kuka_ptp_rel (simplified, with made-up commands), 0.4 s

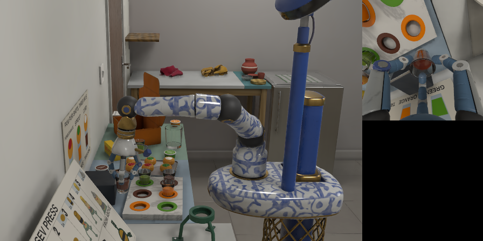R joints -67 57 -78 77 57 81 -35, 554 254 129, 10 1 -99, 87 49 9, 44, tips 0 -31 146, 26 15 146, -25 14 146. Torso joints 573. Base. Camera 418 1578 747, -5 -95 -30, -100 4 1

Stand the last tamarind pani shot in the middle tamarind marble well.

PTP_REL {A1 -6.78, A2 -5.15, A3 -3.99, A4 19.47, A5 -1.89, A6 -6.71, A7 -11.19}
GRIP(29.3)
